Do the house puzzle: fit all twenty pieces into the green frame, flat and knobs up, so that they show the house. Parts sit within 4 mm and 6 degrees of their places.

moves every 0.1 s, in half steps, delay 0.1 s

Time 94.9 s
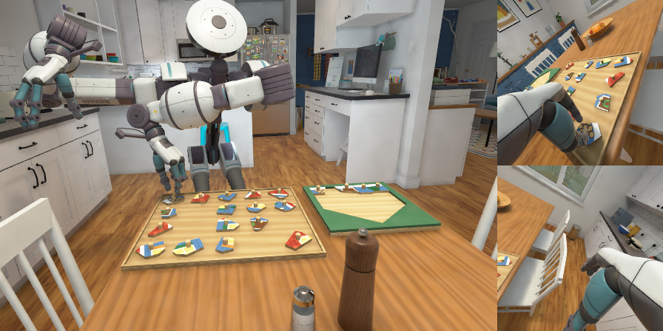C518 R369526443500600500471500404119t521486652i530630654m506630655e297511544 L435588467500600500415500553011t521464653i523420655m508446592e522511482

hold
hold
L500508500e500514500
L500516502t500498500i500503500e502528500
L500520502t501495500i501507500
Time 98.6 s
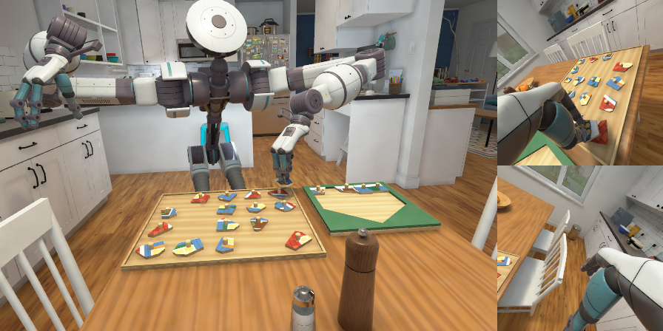C518 R369526443501600500471500404119t521486652i530630654m506630655e297511544 L529582469501600499561500579000t521457653i524430655m509444579e628499564

L579502500502538502500
Re500498500 L581500499502540500500e514550534
L593500499502548500500e514568530
L604504499502552500500e507552515
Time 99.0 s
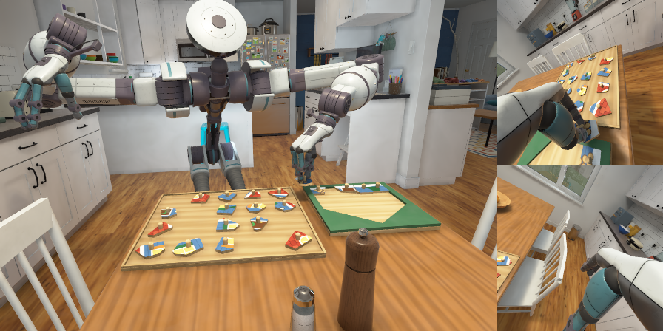C518 R369526443501600500471500404119t521486652i530630654m506630655e297511544 L546582469500600499581500559000t521457653i524430655m509444579e631505574

L593512499502548502500
L571518499502538502500
L545530500504524499500
L524536500504512497500
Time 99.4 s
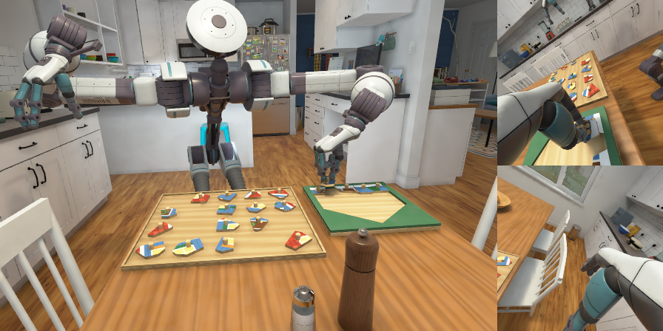C518 R369526443500600500471500404119t521486652i530630654m506630655e297510544 L565584469499600499596501529000t521457653i524430655m509444579e632514576

L510528500
L502514500
L500506500
hold
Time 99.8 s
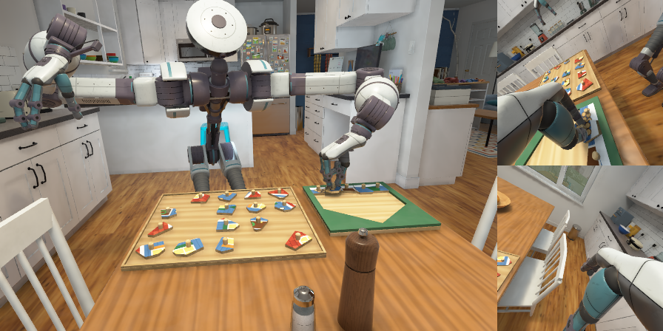C518 R369526443500600500471500404119t521486652i530630654m506630655e297510544 L568589469500600500597500524000t521457653i524430655m509444579e632516575

hold
hold
L498500500500502500500
hold
hold
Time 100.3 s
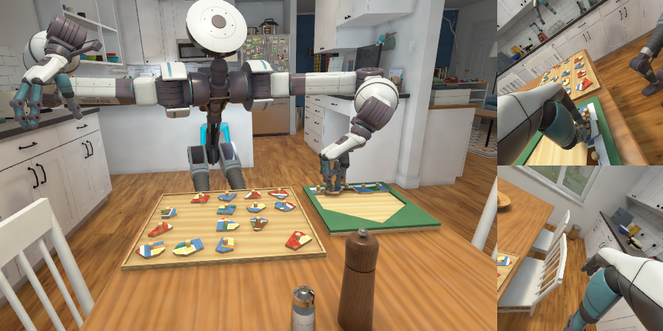C518 R369526443500600500471500404119t521486652i530630654m506630655e297510544 L568590469500600500597500524000t521457653i524430655m509444579e632516574

hold
L500500498500494500500
L497502496500490500500
L498506498500492500500
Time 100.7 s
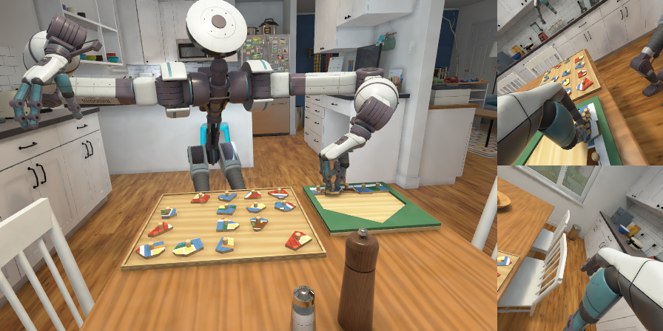C518 R369526443500600500471500404119t521486652i530630654m506630655e297510544 L568590469500600500597500526000t521457653i524430655m509444579e632517575

L498508500
L498510500
L500508502e500496500
L501506504
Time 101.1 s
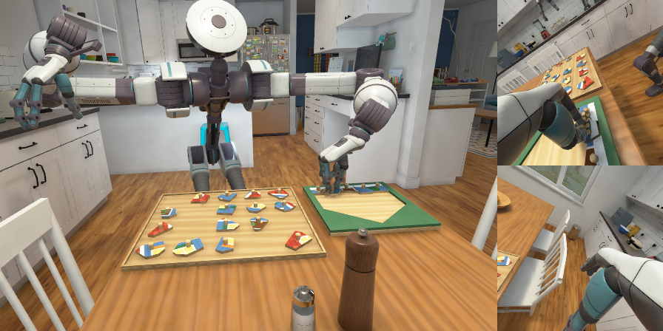C518 R369526443500600500471500404119t521486652i530630654m506630655e297510544 L567592469500600500596500528000t521457653i524430655m509444579e632517575

L499504504
L497504507
hold
hold
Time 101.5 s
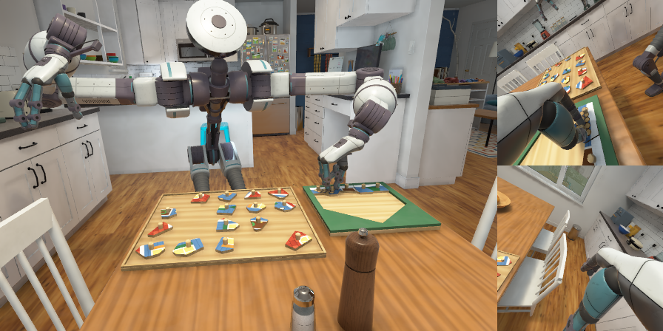C518 R369526443500600500471500404119t521486652i530630654m506630655e297510544 L567592470500600500596500528000t521457653i524430655m509444579e632517575

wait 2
L498500502t502495499i501504499
L498498502t500499500i500501500
Lt500501500i500499500
hold
L500500500t501501500i500499500
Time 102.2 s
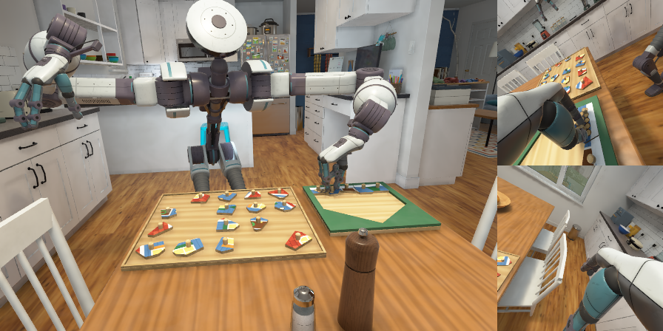C518 R369526443500600500471500404119t521486652i530630654m506630655e297510544 L567592470500600500596500528002t520459653i524429655m509444579e632516576

Li500498500
L500496500t500505500i499494500m500500501
L500492500t500508500i499492500m500499504
L500478500t500506500m500502508
L498464500t501502500m500504507
